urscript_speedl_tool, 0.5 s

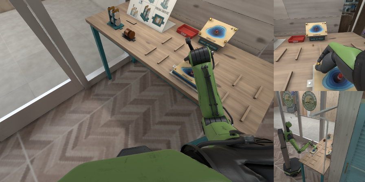R 294 472 515, -23 82 53, 92 0 39, 3, tips 15 33 124, 16 59 124, 7 44 66, -10 42 59. Base. Head -8 58. Camera 540, 0 85 53, 100 0 0

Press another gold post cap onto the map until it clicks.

speedl(in_tool([0.008, 0.008, 0.025, 0.02, 0.00, -0.02]), a=5)
rq_move(255)
set_thumb([0.000, 0.000, 0.000])
set_index([0.000, 0.000, 0.000])
set_middle([0.000, 0.000, 0.000])
set_ring([0.000, 0.000, 0.000])
set_base([0.000, 0.000, 0.000])
set_head([0.00, 0.00])
